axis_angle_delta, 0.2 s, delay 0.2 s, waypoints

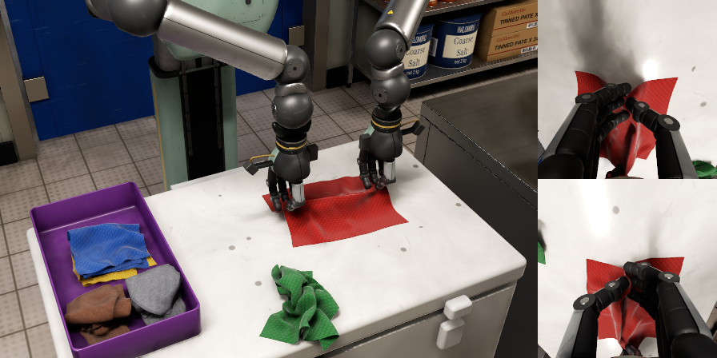R 536 -28 905, -3 0 -100, -100 1 3, 0, tips 0 -6 143, 23 4 145, 0 11 147, -23 5 145. L 553 178 904, -2 1 -100, 100 -8 -2, 0, tips 0 6 143, 23 -4 145, 0 -11 147, -23 -3 144. Base. Camera 1491 -527 1780, -72 34 -60, 43 90 0

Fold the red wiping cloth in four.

right position: 0.1 -0.1 3.7; rotation: 0.20 0.98 0.04 0.6; thumb: 0.0 0.5 -0.2; index: 0.0 0.0 0.0; middle: 0.0 -0.6 -0.2; ring: 0.0 -0.1 0.0
left position: 0.0 0.0 3.7; rotation: 0.81 0.27 -0.53 0.8; thumb: 0.0 -0.7 -0.3; middle: 0.0 0.9 -0.3; ring: 0.0 0.0 0.0
base: -0.1 0.0 0.0
